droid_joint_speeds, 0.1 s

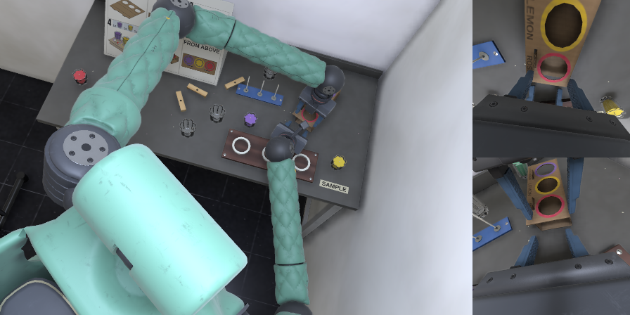R joints 21 8 -53 98 -13 -63 -135, 741 158 23, 76 21 -62, 27 -96 0, 55. L joints 69 36 -93 87 80 -78 -118, 792 165 46, -13 -3 -99, 18 -98 0, 68. Torso joints 870. Base. Camera 61 -101 1349, 31 22 -93, 76 -65 10

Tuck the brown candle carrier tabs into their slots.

[0.01, 0.01, 0.00, 0.04, 0.03, -0.05, -0.02, 0.48, 0.01, 0.01, 0.01, 0.03, 0.01, -0.02, 0.01, 0.39, 0.001, 0.000, 0.000, 0.00]
